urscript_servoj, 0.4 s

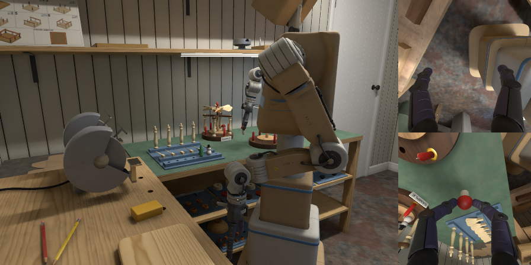R joints 107 88 -123 121 -63 -10 12, 289 -453 917, 20 8 -98, -31 95 1, 26, tips 0 -21 146, 0 21 146. L joints -34 -8 1 114 30 -78 55, 130 290 705, 0 0 -100, 0 -100 0, 126, tips 0 75 146, 0 -74 147. Torso joints 560. Base. Camera -61 1033 1263, 38 -89 -24, -92 -39 -1
servoj([1.8652, 1.5330, -2.1386, 2.1173, -1.1076, -0.1731, 0.2131]) # right
rq_move(202) # right
set_thumb([0.000, -0.021, 0.146]) # right
set_index([0.000, 0.021, 0.146]) # right
servoj([-0.5865, -0.1436, 0.0241, 1.9861, 0.5166, -1.3565, 0.9630]) # left
rq_move(0) # left
set_thumb([0.000, 0.075, 0.146]) # left
set_index([0.000, -0.074, 0.147]) # left
set_torso([0.560])
set_base([0.000, 0.000, 0.0000])

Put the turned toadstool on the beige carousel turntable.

servoj([1.7856, 1.9123, -1.9240, 2.1779, -1.2669, -0.1359, -0.0210]) # right
rq_move(233) # right
set_thumb([0.000, -0.011, 0.143]) # right
set_index([0.000, 0.008, 0.142]) # right
servoj([-0.5872, -0.1359, 0.0165, 1.9924, 0.5239, -1.3635, 0.9657]) # left
set_torso([0.559])
